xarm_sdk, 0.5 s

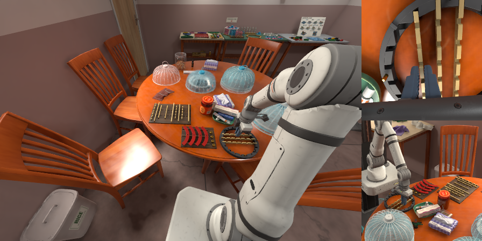R 504 -38 25, 0 0 -100, -98 -21 0, 8. Camera 1 171 597, 66 18 -73, 26 -96 0
arm.set_servo_cartesian([504.1, -37.8, 24.6, 180.0, -0.2, -77.7])
arm.set_gripper_position(63)

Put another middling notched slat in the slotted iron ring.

arm.set_servo_cartesian([504.9, -29.2, 52.7, 179.9, -0.2, -76.8])
arm.set_gripper_position(98)
